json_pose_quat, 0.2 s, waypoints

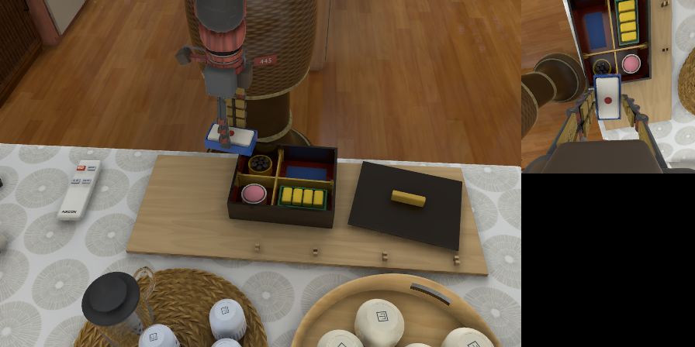R 504 -134 158, -2 -3 -100, 90 -44 -1, 54. Camera 1172 -175 792, -64 9 -76, 19 98 -4
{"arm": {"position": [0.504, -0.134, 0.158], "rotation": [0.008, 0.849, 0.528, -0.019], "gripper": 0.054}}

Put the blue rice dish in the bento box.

{"arm": {"position": [0.521, -0.077, 0.156], "rotation": [0.005, 0.837, 0.547, -0.028], "gripper": 0.050}}
